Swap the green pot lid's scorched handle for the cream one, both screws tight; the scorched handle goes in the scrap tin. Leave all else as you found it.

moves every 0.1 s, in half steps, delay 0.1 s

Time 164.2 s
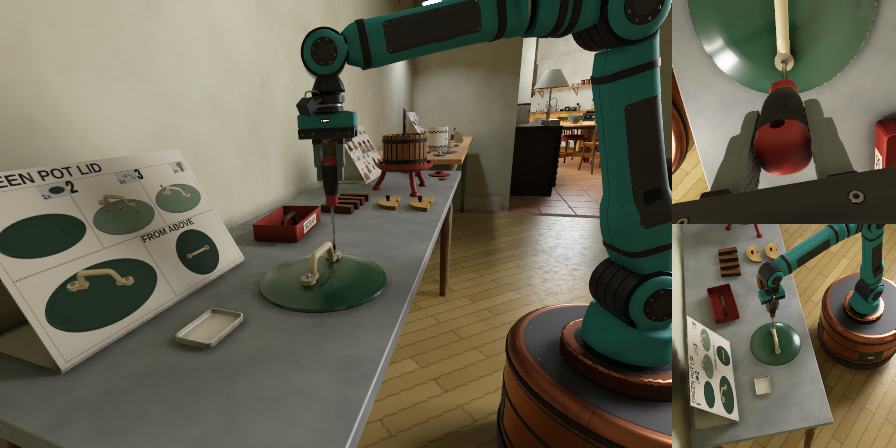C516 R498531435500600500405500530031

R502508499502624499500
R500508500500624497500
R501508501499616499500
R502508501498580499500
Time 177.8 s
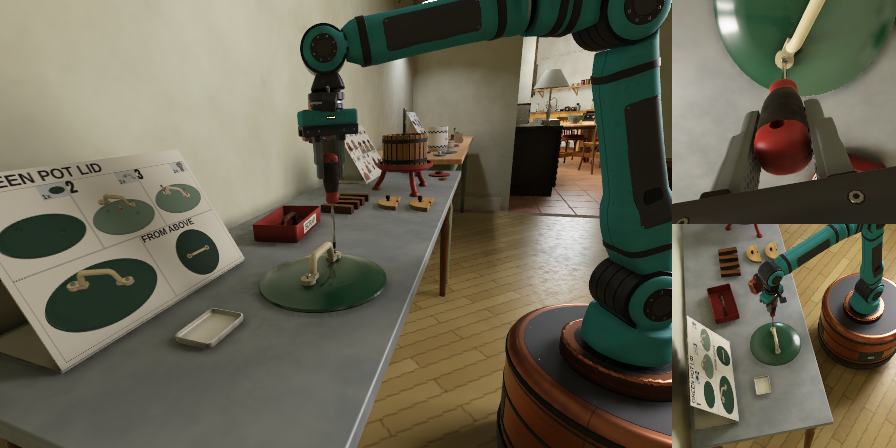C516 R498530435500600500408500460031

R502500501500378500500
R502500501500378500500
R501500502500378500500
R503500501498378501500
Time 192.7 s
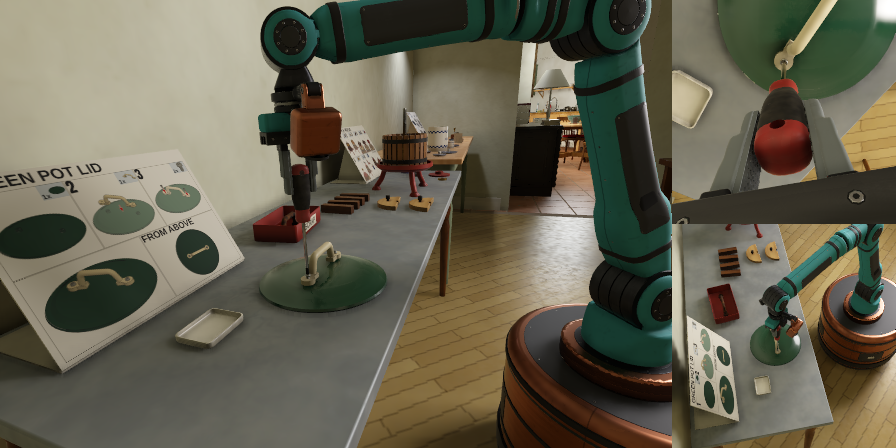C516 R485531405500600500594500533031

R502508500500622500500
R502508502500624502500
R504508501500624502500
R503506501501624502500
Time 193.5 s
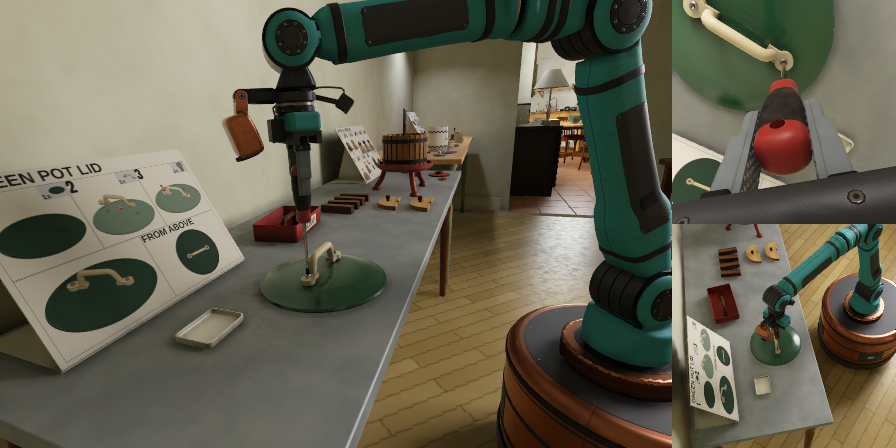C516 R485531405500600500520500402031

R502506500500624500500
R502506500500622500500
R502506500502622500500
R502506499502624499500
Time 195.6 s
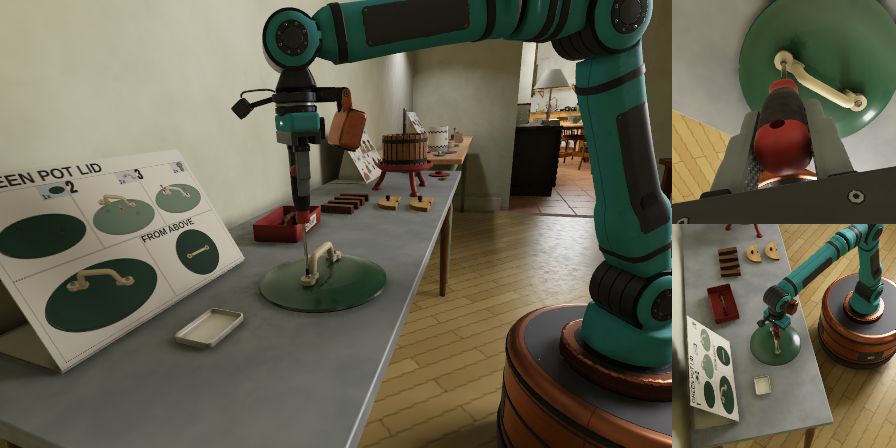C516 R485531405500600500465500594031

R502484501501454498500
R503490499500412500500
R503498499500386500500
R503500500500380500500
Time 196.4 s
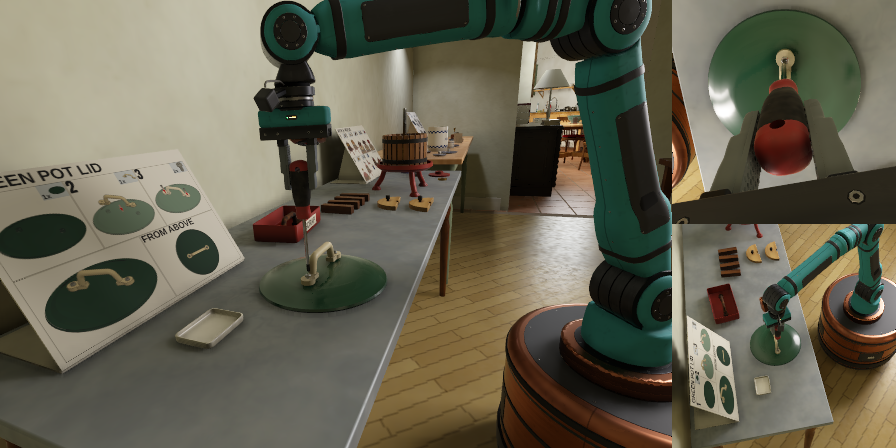C516 R485529405500600500400500504031

R502500502500378502500
R502500501500378500500
R502500501500378500500
R502500501500378500500
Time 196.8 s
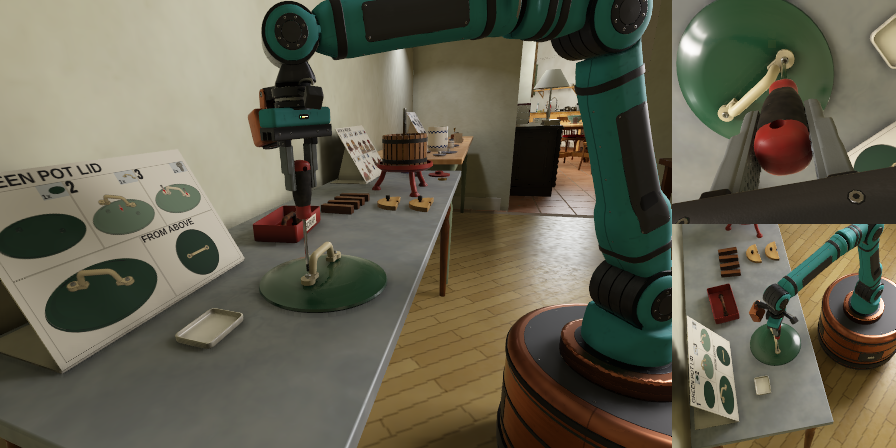C516 R485529405500600500435500424031

R501500502498378501500
R503500501498378501500
R502500499500378500500
R502498500500378500500
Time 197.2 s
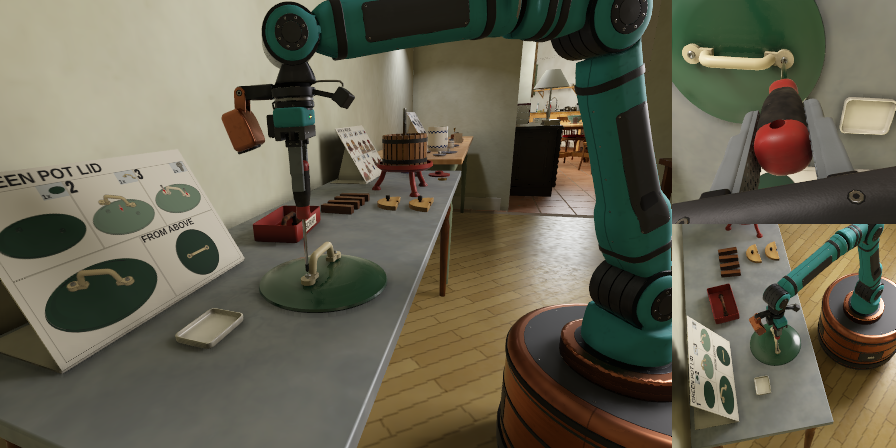C516 R485529405500600500500500400031

R500500500500378500500
R502500501500378500500
R502500501500378500500
R502500501498378499500
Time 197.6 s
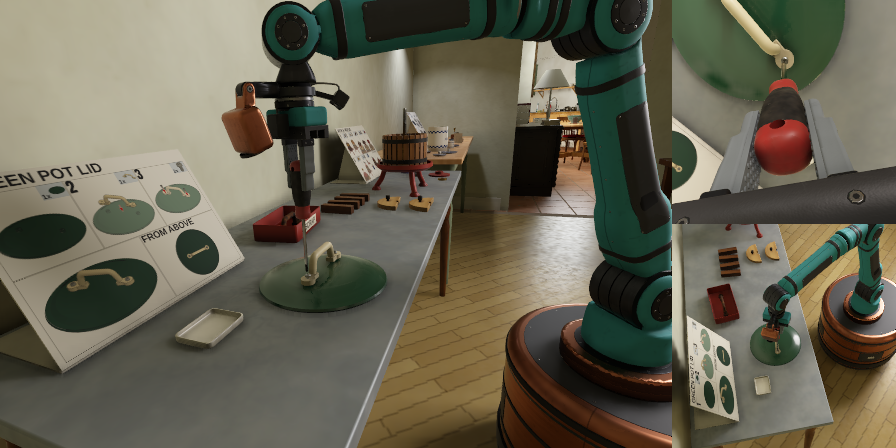C516 R485529405500600500572501431031

R500500500499378498500
R500500500499378498500
R502500499500376500500
R502502500500384500500
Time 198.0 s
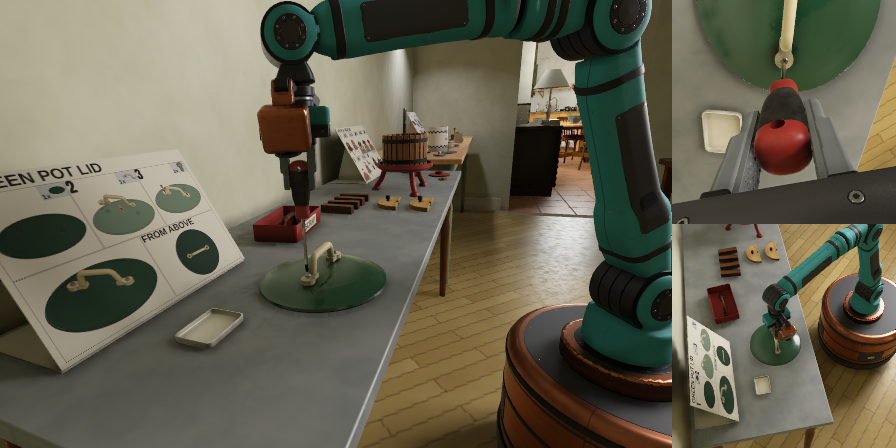C516 R485529405500600500600500505031

R502510500500422500500
R502518501500472500500
R502518501500538500500
R502508501500586500500
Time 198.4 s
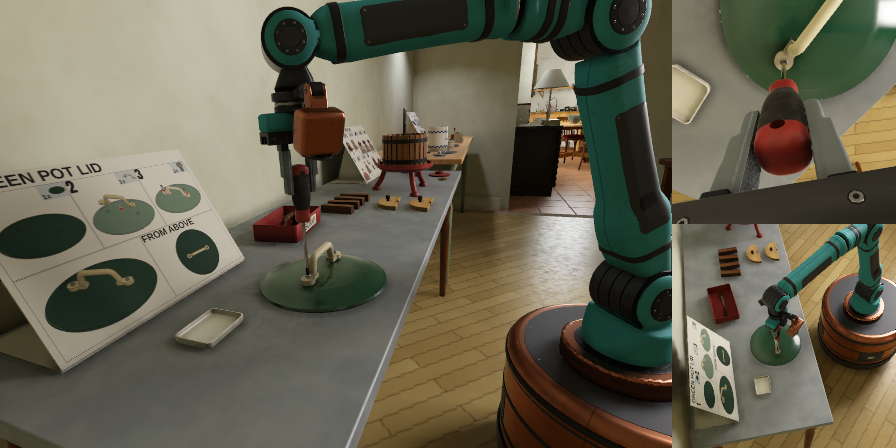C516 R485531405500600500592500539031

R502506501500614500500
R502506500500622500500
R502506500500624500500
R502506500500624500500
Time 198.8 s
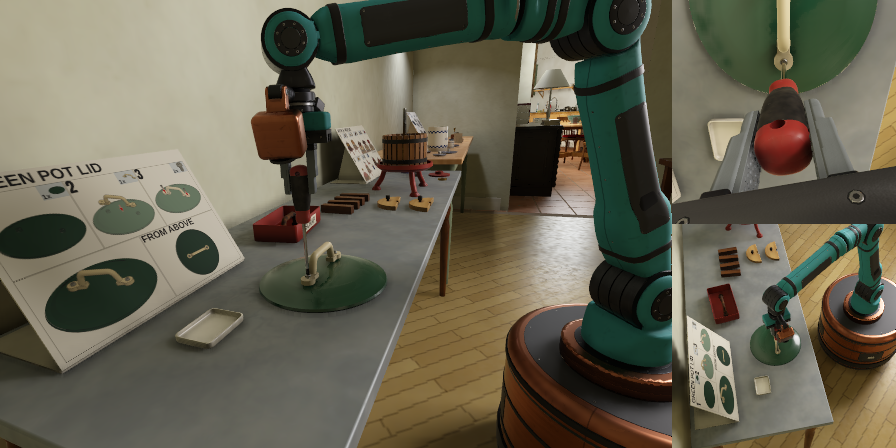C516 R485531405500600499594499465031

R503506501501624502500
R503506501501624502500
R503506500501624501500
R502506501502624501500
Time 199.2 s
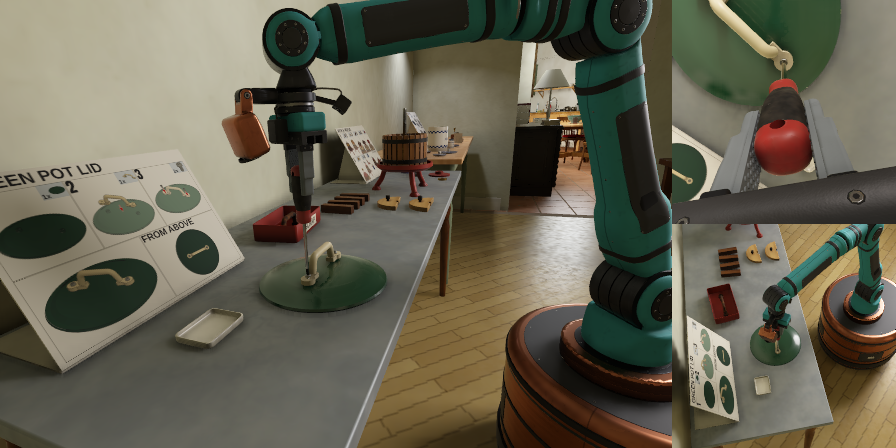C516 R485531405500600499548499412031

R502506501502624501500
R502506500502626500500
R502506500502626500500
R502506500502624500500
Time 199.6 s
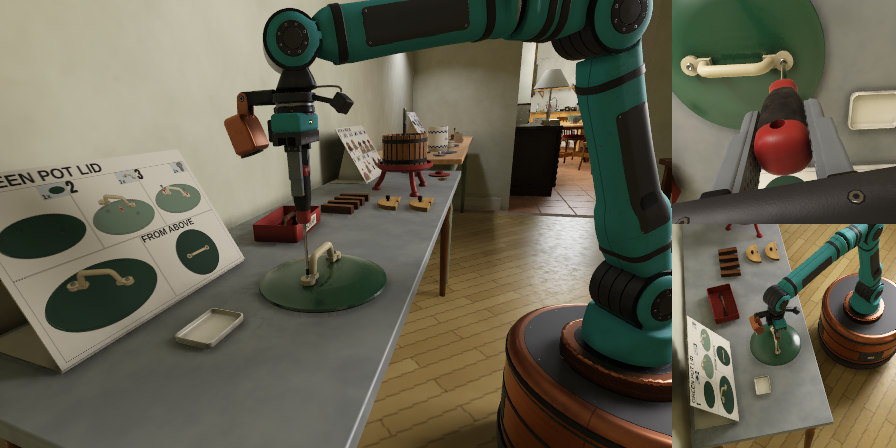C516 R485531405500600499469499405031

R503506501502624499500
R503506500502624499500
R503506500501624499500
R502506501501624498500
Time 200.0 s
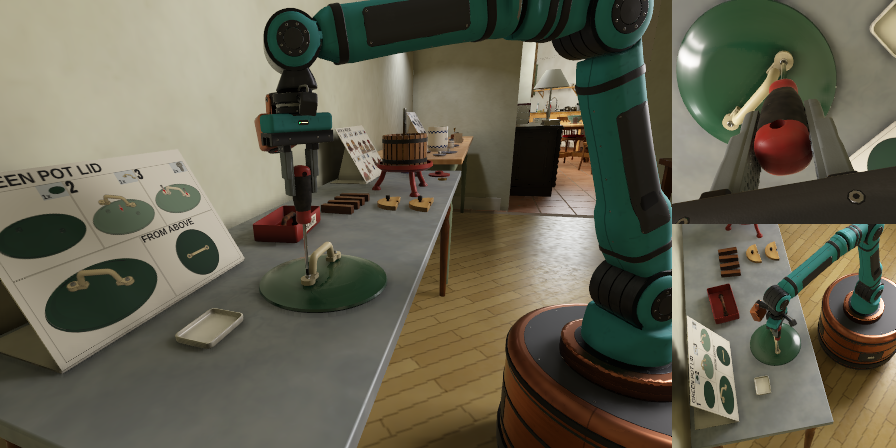C516 R485531405499600500410499456031

R502506501501624498500
R502506500500624498500
R502506500500624498500
R502506499501624498500
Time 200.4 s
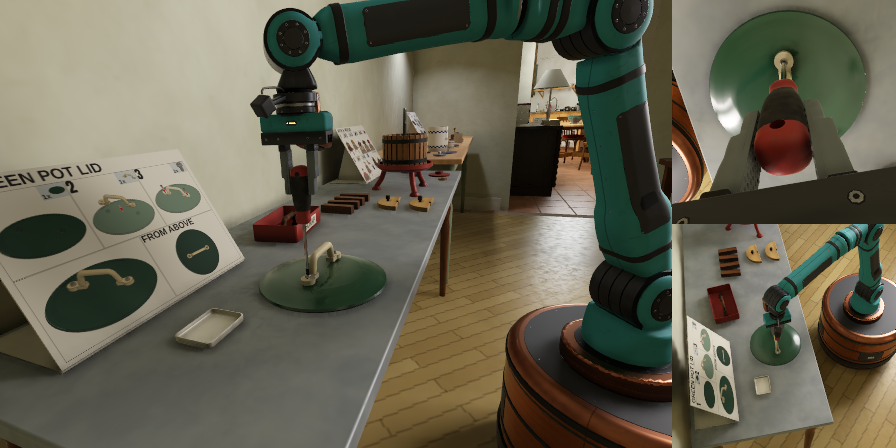C516 R485531405499600500410499544031

R502506499501624497500
R502506499500616497500
R502506501498580499500
hold
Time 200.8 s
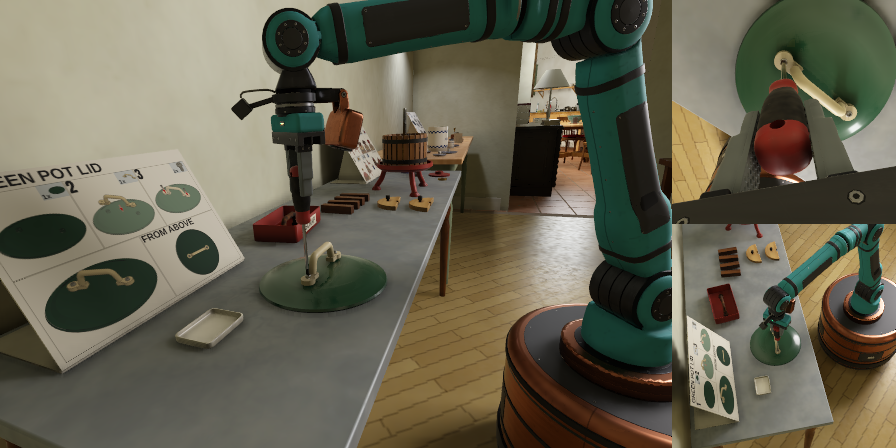C516 R485531405500600500461500592031

hold
hold
R503494499
R503486499501494498500
R503484499500456500500
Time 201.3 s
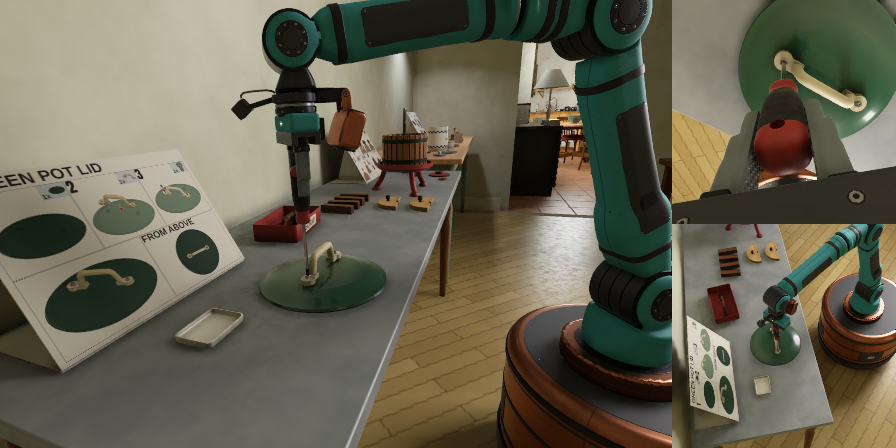C516 R485531405500600500464500593031

R502490501500414500500
R502498501500386500500
R503500500500380500500
R503500500500378500500
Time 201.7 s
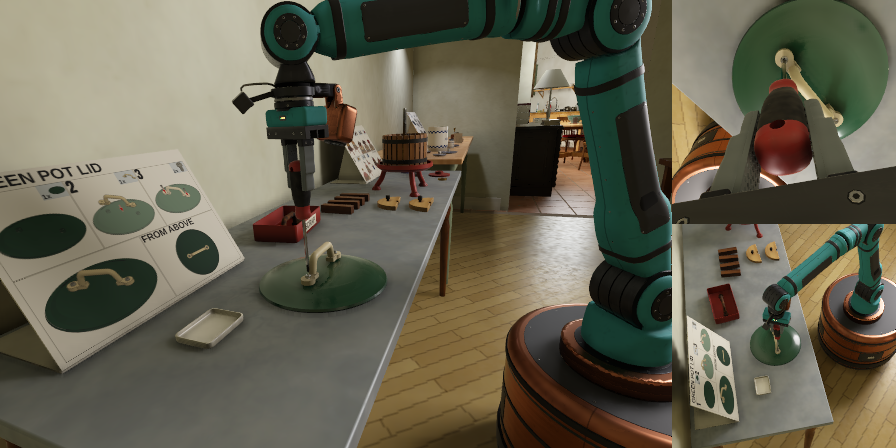C516 R485529405501600500427500568031

R503500501501378502500
R503500501501378502500
R502500500500378500500
R502498500500376500500
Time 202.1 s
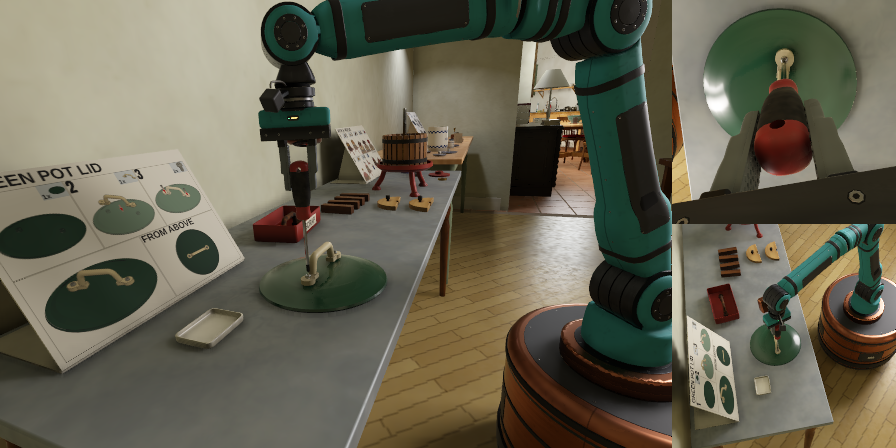C516 R485529405500600501400500494031

R502500501500376500500
R502500501499378502500
R502500501499378502500
R501500502500378500500
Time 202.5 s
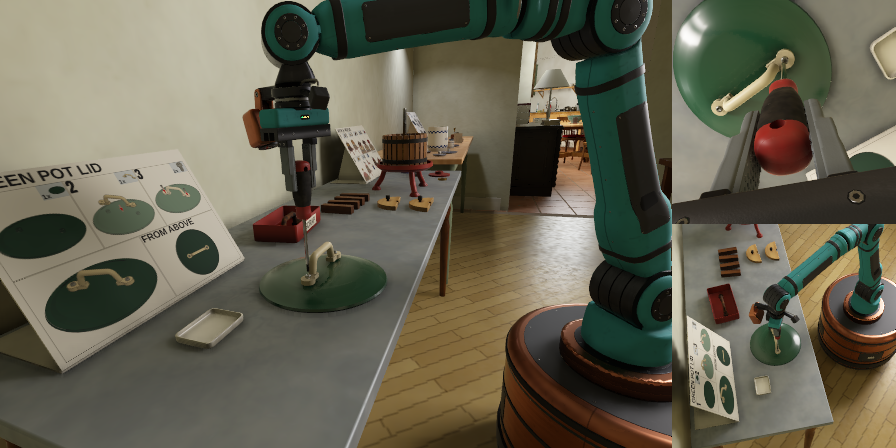C516 R485529405500600501436500424031

R503500501500378500500
R502500499499378498500
R502500502498378500500
R500500502498378500500
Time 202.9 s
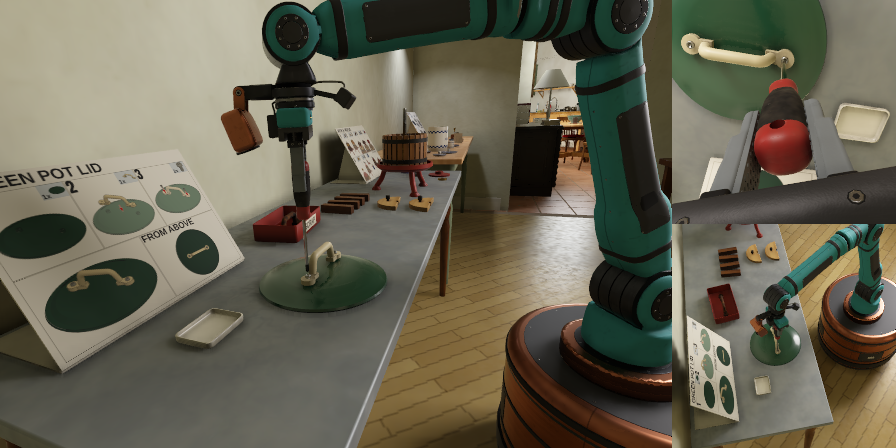C516 R485529405500600500521500402031

R502500501500378500500
R501500498500378500500
R501500498500378500500
R501500502499378498500
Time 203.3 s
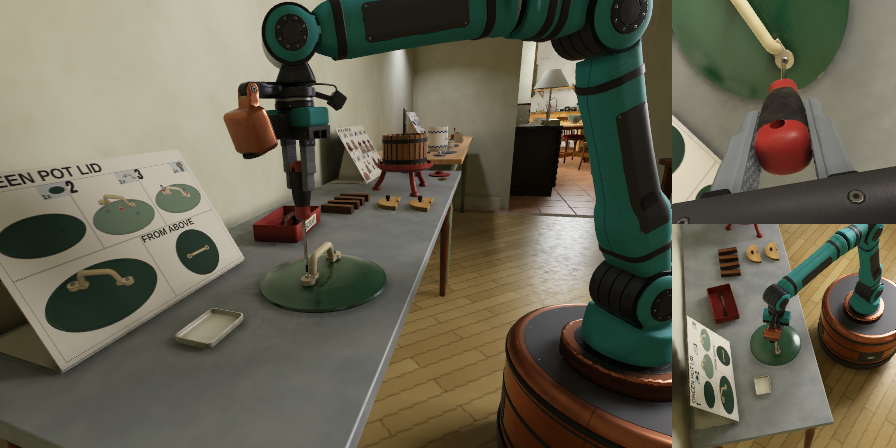C516 R485529405500600500579500439031

R501500502500378500500
R502500499500378500500
R502500500500384500500
R502510500500422498500
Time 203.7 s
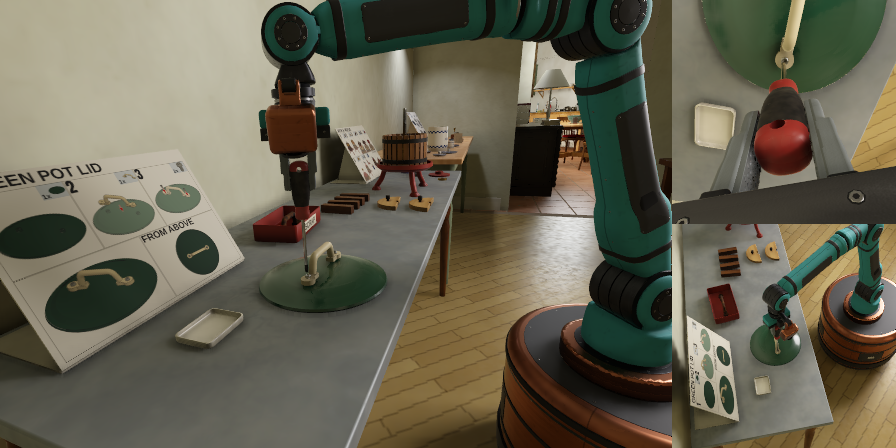C516 R485529405500600500599500515031

R502520501501472498500
R502518501500538500500
R503508499500586500500
R502506501500614500500
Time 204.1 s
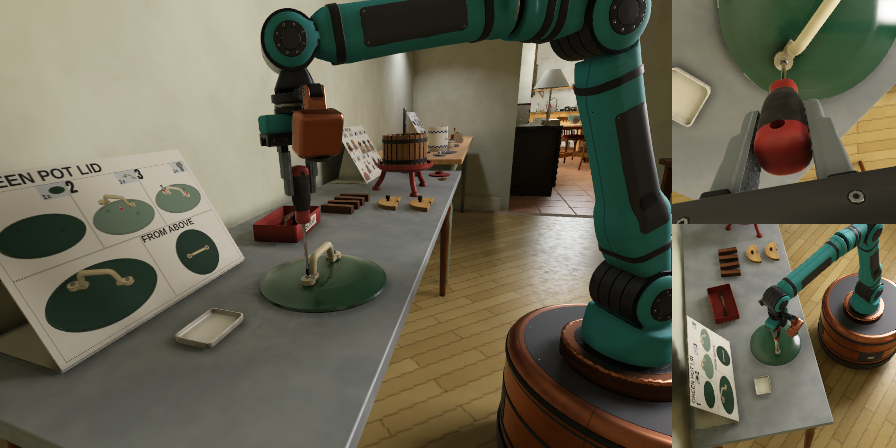C516 R485531405500600500595500532031

R502506500500622500500
R502506500500624500500
R502506500500624500500
R503506501500624500500
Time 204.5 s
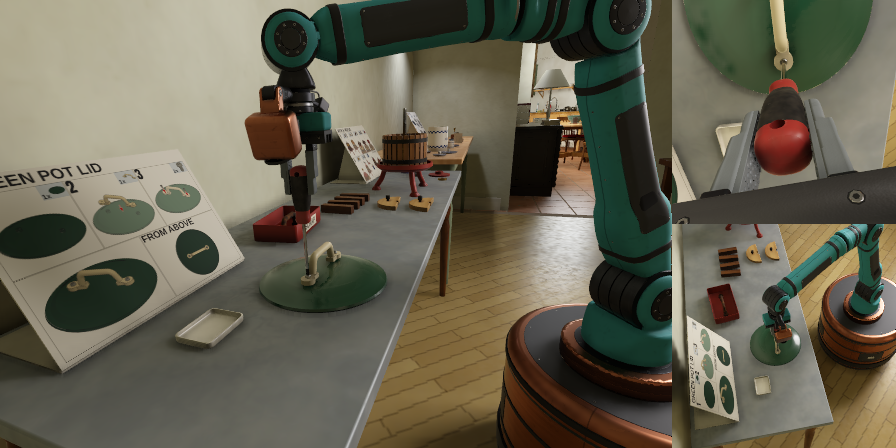C516 R485531405500600499594499465031

R503506501501624502500
R503506500501626501500
R503506499503626499500
R502506501502624501500
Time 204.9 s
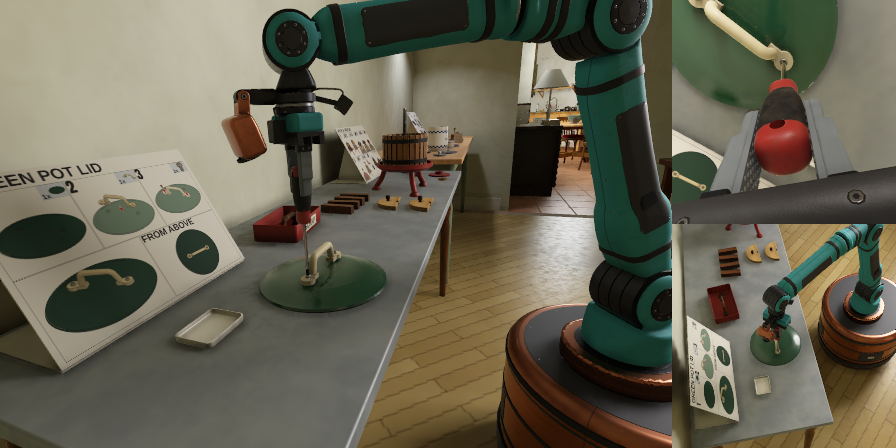C516 R485531405500600499539500408031

R502506500502624500500
R502506500502624500500
R502506500502624500500
R503506501502624499500
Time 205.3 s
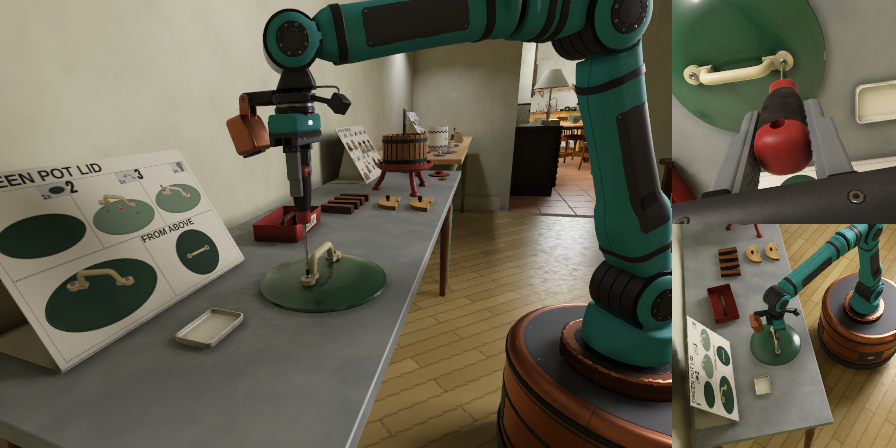C516 R485531405500600500460499408031

R503506500502624499500
R503506500501624499500
R503506499501624498500
R502506501501624498500
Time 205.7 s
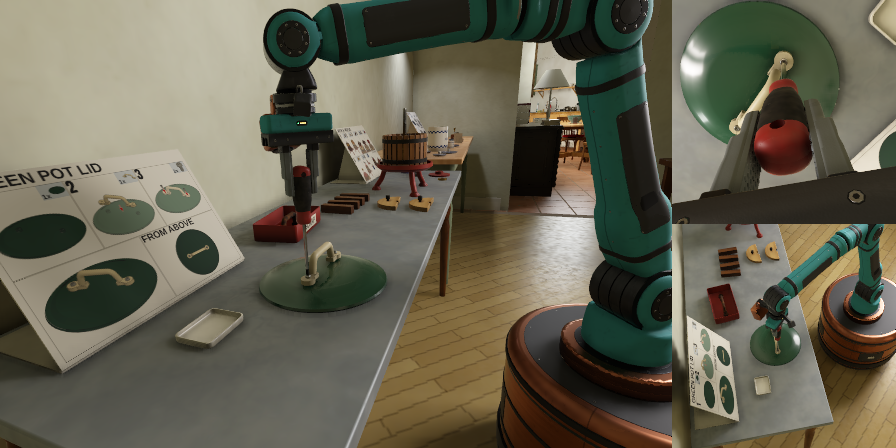C516 R485531405499600500406499465031

R502506500500626498500
R502506500500626498500
R502506499499624498500
R502506499499624498500
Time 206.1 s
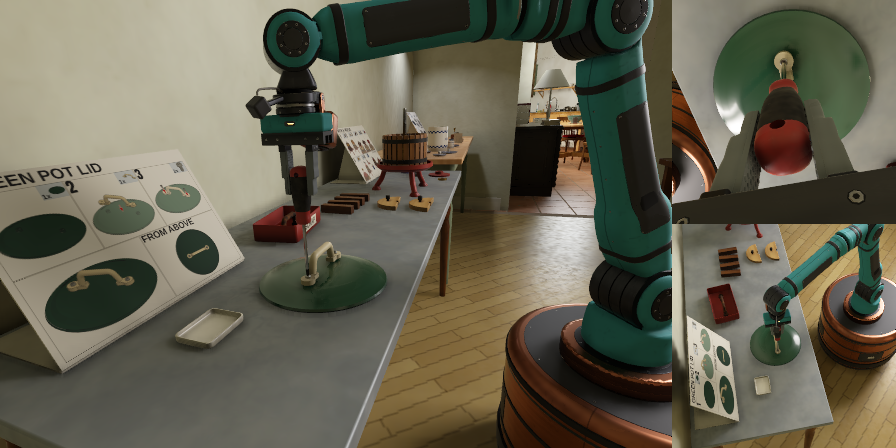C516 R485531405499600500410499544031

R500506500500616497500
R500506500500580497500
hold
R503506499500510500500
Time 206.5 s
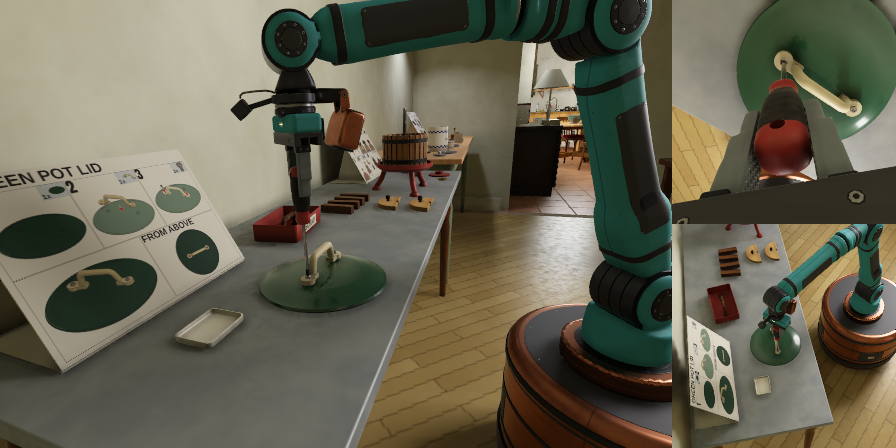C516 R485531405500600500461500592031

hold
hold
R502506501
R502500501
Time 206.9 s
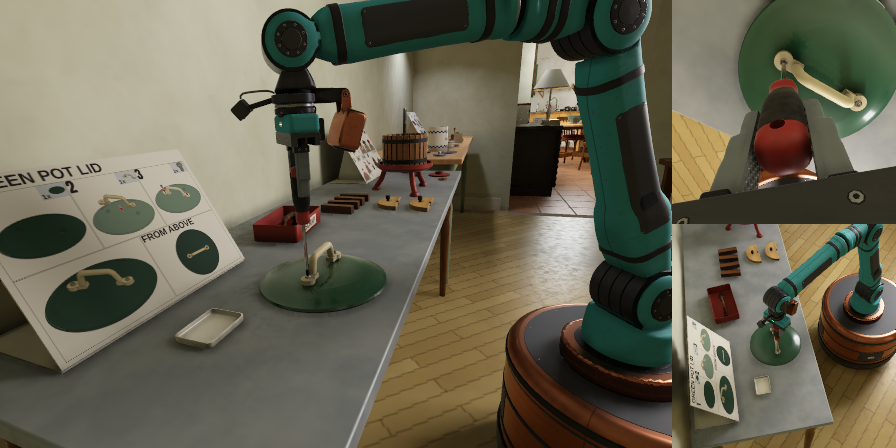C516 R485531405500600501465499594031

R502490501
R502484501500476500500
R504486501500434500500
R504494500500396500500
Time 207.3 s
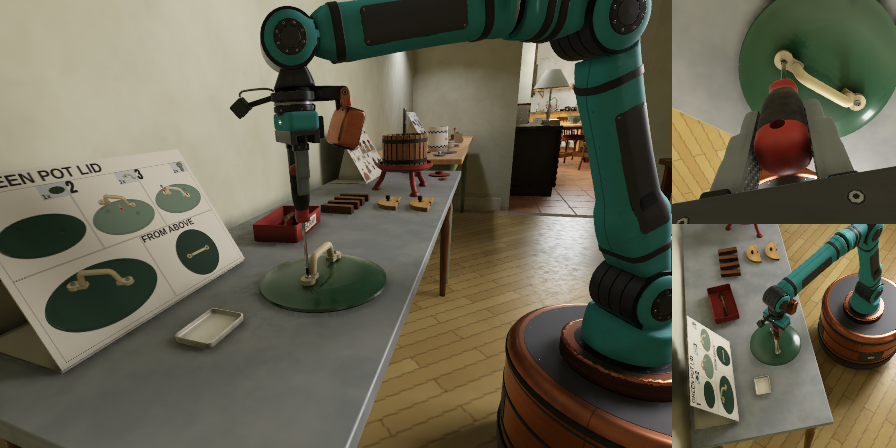C516 R485530405500600500456500590031

R503500499500380500500
R503500500500378500500
R503500500500378500500
R503500501500378500500
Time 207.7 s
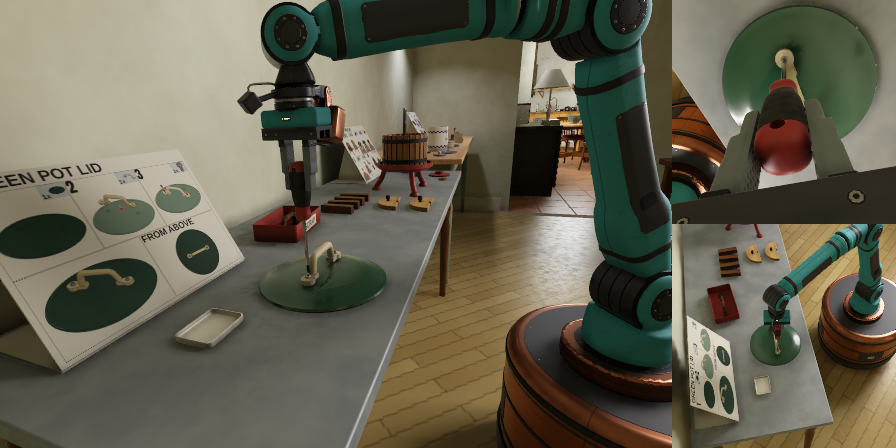C516 R485529405500600500410500543031

R502500500500378500500
R502500500500378502500
R502500500500378502500
R502498501500378500500
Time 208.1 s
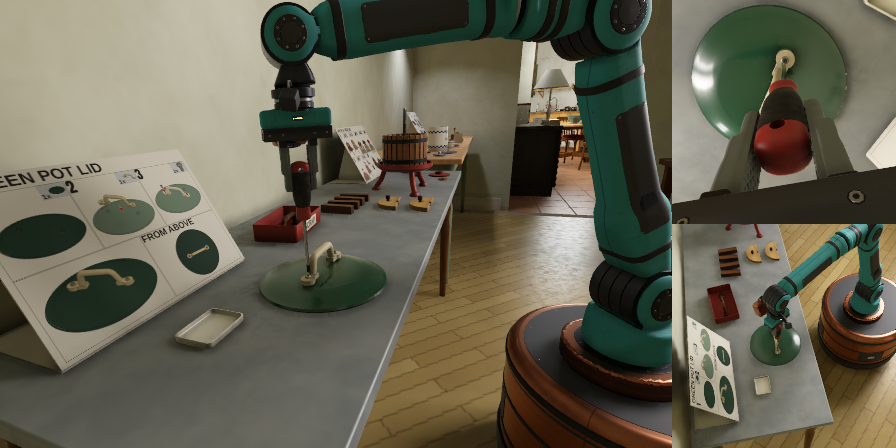C516 R485529405500600501407501464031

R502500501500378500500
R501500501499378499500
R501500502498378501500
R501500502498378501500
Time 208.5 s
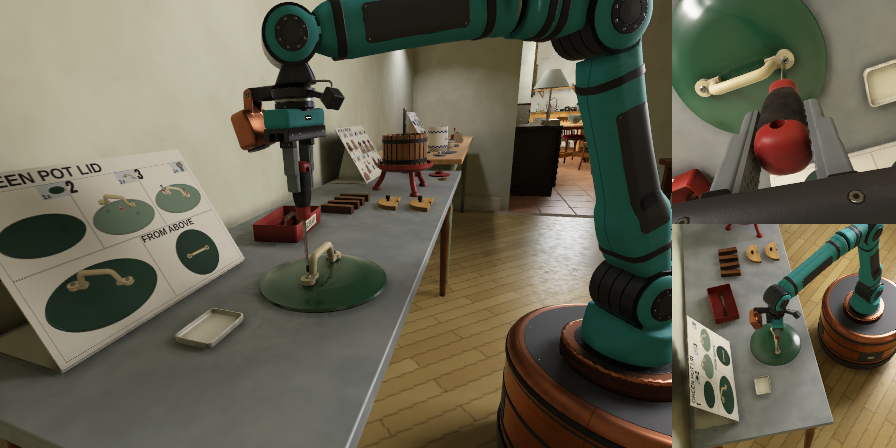C516 R485529405500600501461500408031

R502500502500378500500
R502500500500378500500
R502500500500378500500
R502500501498378499500
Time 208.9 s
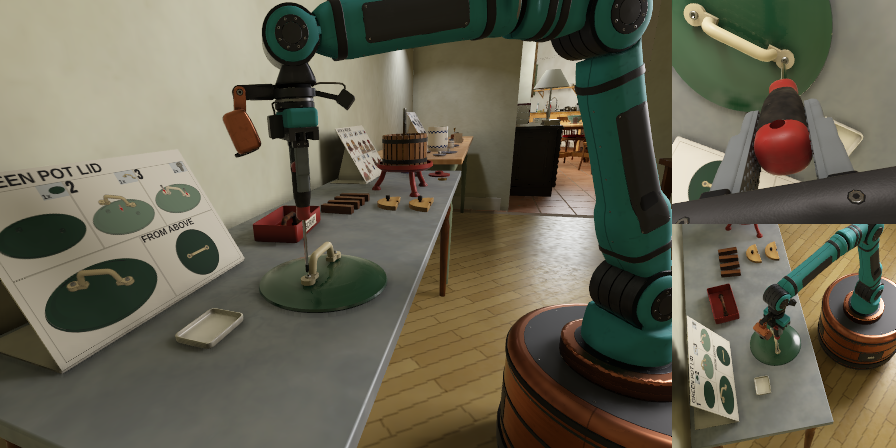C516 R485529405500600500539500408031

R502500501498378499500
R500500500500378500500
R500500500500378500500
R502500499500376500500
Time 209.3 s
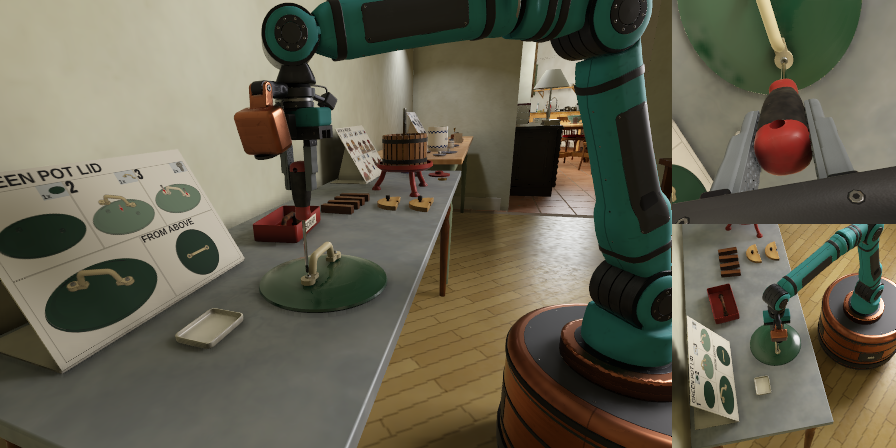C516 R485529405500600500594500465031

R502500500500376500500
R502504500500402500500
R502514501500446500500
R502520501501506498500
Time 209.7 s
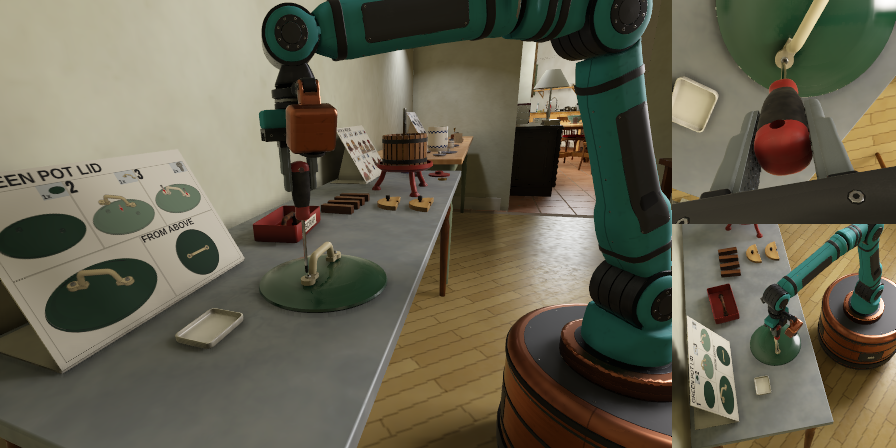C516 R485530405500600499590500544031

R502514501501564498500
R502506501500604500500
R502506501500620500500
R502506500500624500500
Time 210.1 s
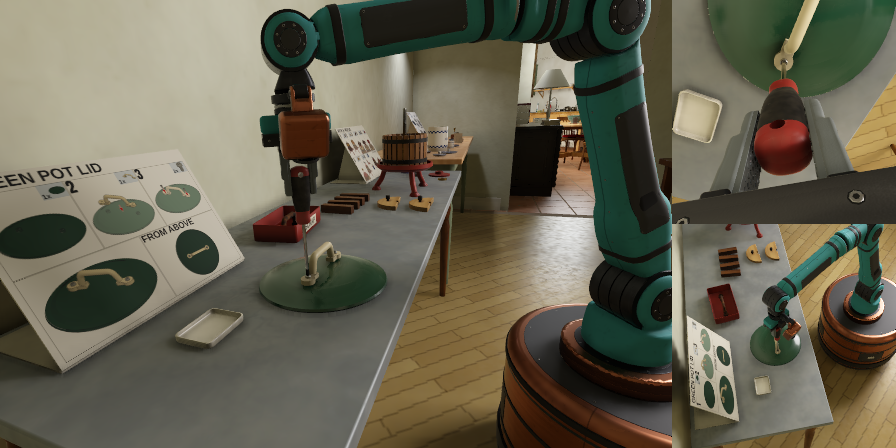C516 R485531405500600499600500504031

R502506500502624500500
R502506499502624501500
R503506501501624502500
R503506500501624502500
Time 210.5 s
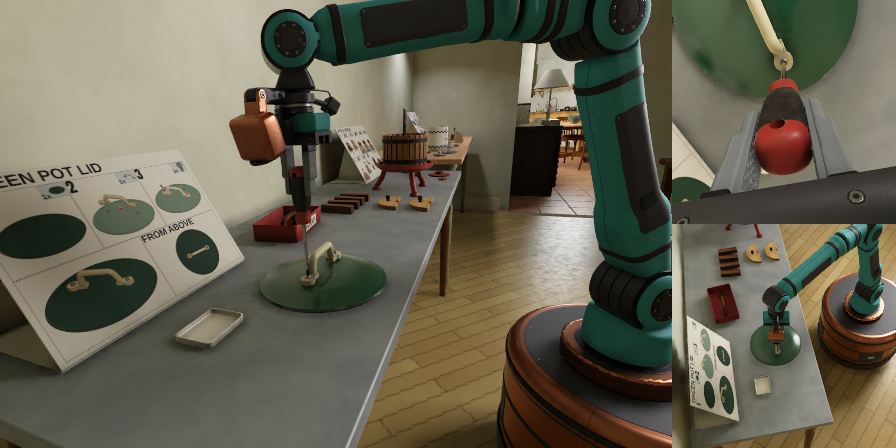C516 R485531405500600500578499438031

R502506501502624501500
R502506501502624501500
R502506501502624501500
R504506500502624500500
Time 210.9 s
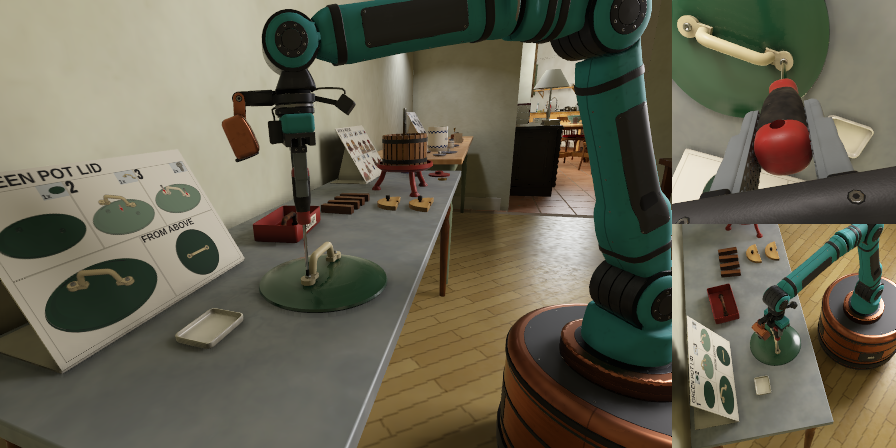C516 R485531405500600499509499400031

R502506500502624500500
R503506501502624499500
R503506501502624499500
R503506500502624499500
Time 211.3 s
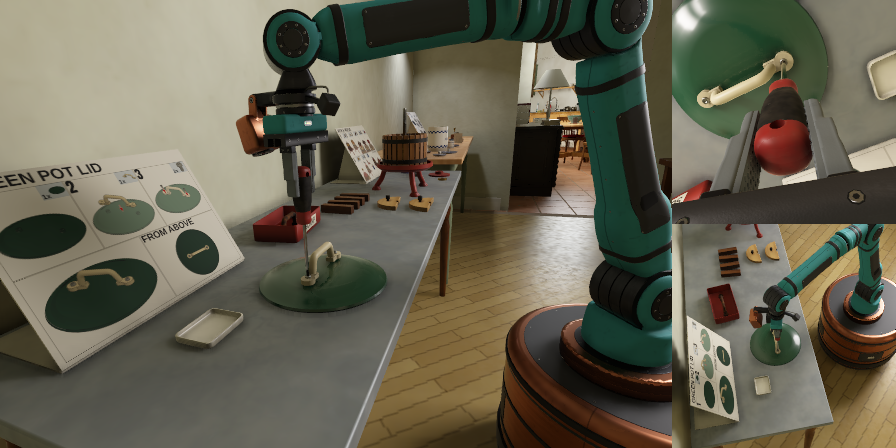C516 R485531405500600500427499431031

R503506500501624498500
R503506499501624498500
R502506500500624498500
R502506500500624498500
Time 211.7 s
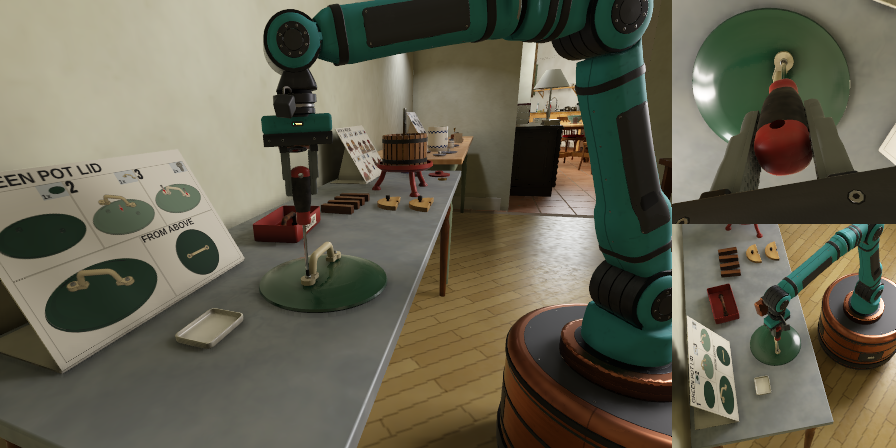C516 R485531405499600500400499495031

R500506500500624498500
R502506499501624497500
R502506499501624497500
R503506500500600500500
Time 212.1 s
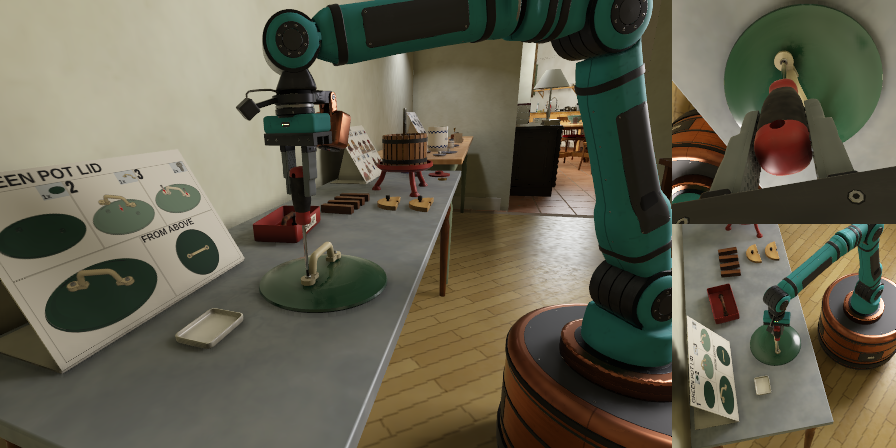C516 R485532405500600500427500569031

R502504501498558499500
hold
hold
hold
